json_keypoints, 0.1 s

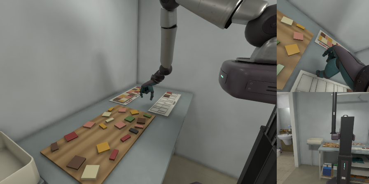R 531 -177 883, 0 0 -100, 99 -11 0, 39, tips 15 10 124, 15 84 125, 6 43 75, -10 40 66, -21 39 59. Base. Camera 211 548 1212, 44 -83 -35, -88 -48 2
{"arm": {"points": [530.2, -177.4, 1003.2, 501.5, -174.0, 883.1, 559.8, -180.6, 883.3], "thumb": [15.2, 9.9, 124.2], "index": [15.0, 83.6, 125.4], "middle": [6.3, 43.5, 74.6], "ring": [-9.6, 40.5, 65.6], "little": [-21.4, 38.8, 59.5]}, "base": [0.0, 0.0, 0.000]}

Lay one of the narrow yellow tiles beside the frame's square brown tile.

{"arm": {"points": [548.2, -112.3, 1003.1, 519.3, -108.0, 883.0, 577.6, -116.5, 883.2], "thumb": [15.2, 9.2, 124.2], "index": [14.9, 83.4, 125.5], "middle": [6.3, 43.5, 74.2], "ring": [-9.6, 40.5, 65.4], "little": [-21.2, 38.7, 59.5]}, "base": [0.1, 0.0, 0.000]}
